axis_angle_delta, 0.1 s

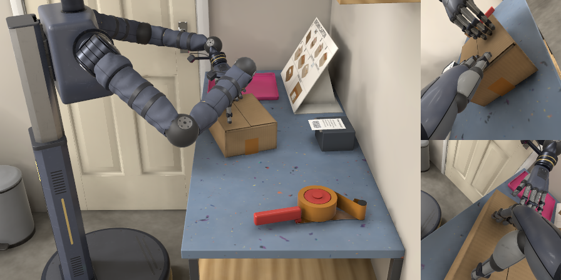R 462 -219 122, -13 0 -99, 13 99 -2, 96, tips 15 -12 123, 21 106 124, 5 105 125, -13 107 122, -28 104 102. L 562 -14 72, 8 -20 -98, 11 98 -19, 28, tips 56 -104 74, 27 -143 97, 4 -152 103, -17 -142 101, -40 -124 85. Base. Camera -173 -1654 889, 33 81 -49, 92 -39 -4

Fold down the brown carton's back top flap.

right position: 0.2 -0.2 -1.0; rotation: -0.87 0.38 -0.31 2.2; gripper: 9.6; thumb: 0.0 0.0 0.0; index: 0.0 0.0 0.0; middle: -0.7 0.0 0.1; ring: 0.0 -0.1 0.0; little: 0.0 0.0 0.0
left position: 0.0 -0.1 -1.3; rotation: 0.90 0.24 -0.36 1.7; gripper: 1.4; thumb: 0.0 0.0 0.0; index: 0.0 0.0 0.0; middle: 0.5 0.6 0.7; ring: 0.0 -0.3 -0.4; little: 0.0 -0.1 -0.1
